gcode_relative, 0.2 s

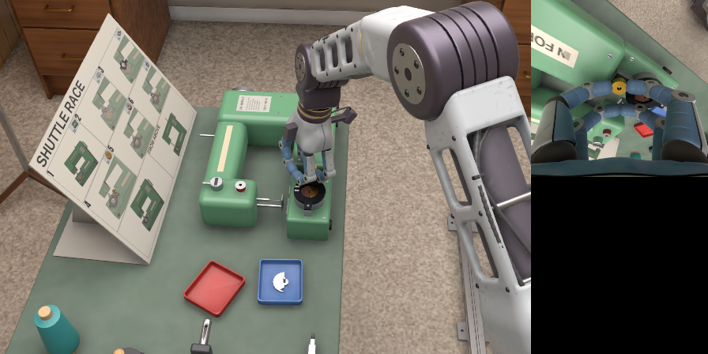R 619 -532 90, 13 8 -99, -56 83 -1, 15, tips 18 -15 130, 18 16 130, -18 6 130, -18 -6 130. Base. Camera 550 275 999, 11 -65 -75, -99 -12 -4

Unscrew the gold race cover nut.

G91 G1 X0.0 Y0.0 Z0.0 A0.0 B0.0 C0.0 S0.0
M100 (thumb) 0.0 2.9 -1.5
M100 (index) 0.0 -4.6 -2.5
M100 (middle) 0.0 -4.5 -2.9
M100 (ring) 0.0 4.8 -2.9
